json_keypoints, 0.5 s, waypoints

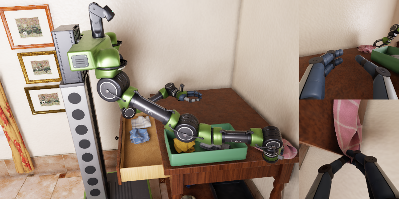R 826 -411 802, 72 48 -50, 41 29 86, 0, tips 0 -5 146, 12 2 147, -12 5 147. L 612 104 891, 82 -57 2, -57 -82 -8, 30, tips 0 24 146, 12 -23 147, -12 -23 147. Base. Camera 114 -1173 1542, 12 89 -43, 99 -16 -5
{"right": {"points": [739.8, -469.0, 862.1, 821.5, -413.7, 793.1, 829.8, -408.0, 810.4], "thumb": [0.0, -5.4, 145.9], "index": [11.5, 1.8, 146.9], "middle": [-11.5, 5.3, 147.3]}, "left": {"points": [513.3, 172.1, 888.7, 597.9, 83.4, 889.1, 625.9, 124.1, 893.1], "thumb": [0.0, 23.9, 145.7], "index": [11.5, -22.6, 147.0], "middle": [-11.5, -22.9, 146.7]}, "base": [0.0, 0.0, 0.000]}

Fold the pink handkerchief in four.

{"right": {"points": [729.3, -430.3, 927.5, 810.8, -375.5, 857.9, 819.3, -369.9, 875.1], "thumb": [0.0, 11.6, 136.9], "index": [11.5, -11.2, 139.9], "middle": [-11.5, -8.8, 140.2]}, "left": {"points": [513.4, 172.5, 888.9, 598.0, 83.8, 888.9, 626.1, 124.5, 893.2], "thumb": [0.0, 24.0, 145.7], "index": [11.5, -22.7, 147.0], "middle": [-11.5, -23.0, 146.6]}, "base": [0.0, -0.1, -0.001]}
